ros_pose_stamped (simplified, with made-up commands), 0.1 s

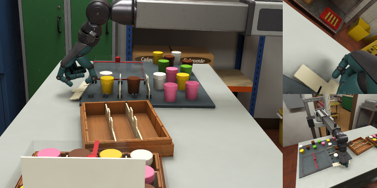R 877 -9 907, -25 0 -97, 96 -16 -25, 20, tips 16 21 105, 17 75 105, 6 36 87, -9 31 78, -19 32 70. Base. Camera 753 1011 1240, -6 -94 -33, -100 5 3
pose: {position: {x: 0.8768, y: -0.0094, z: 0.9074}, orientation: {x: -0.754, y: -0.644, z: 0.098, w: 0.084}}
gripper: {position: 0.0200}
thumb: {thumb_x: 0.0163, thumb_y: 0.0207, thumb_z: 0.1054}
index: {index_x: 0.0168, index_y: 0.0752, index_z: 0.1049}
middle: {middle_x: 0.0064, middle_y: 0.0361, middle_z: 0.0870}
ring: {ring_x: -0.0090, ring_y: 0.0314, ring_z: 0.0783}
little: {little_x: -0.0186, little_y: 0.0319, little_z: 0.0704}
base: {forward: 0.0000, left: 0.0000, turn_left: 0.000}

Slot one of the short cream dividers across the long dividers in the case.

pose: {position: {x: 0.8772, y: -0.0090, z: 0.8959}, orientation: {x: -0.754, y: -0.645, z: 0.097, w: 0.083}}
gripper: {position: 0.0203}
thumb: {thumb_x: 0.0164, thumb_y: 0.0204, thumb_z: 0.1055}
index: {index_x: 0.0167, index_y: 0.0754, index_z: 0.1049}
middle: {middle_x: 0.0063, middle_y: 0.0363, middle_z: 0.0867}
ring: {ring_x: -0.0091, ring_y: 0.0312, ring_z: 0.0777}
little: {little_x: -0.0183, little_y: 0.0322, little_z: 0.0711}
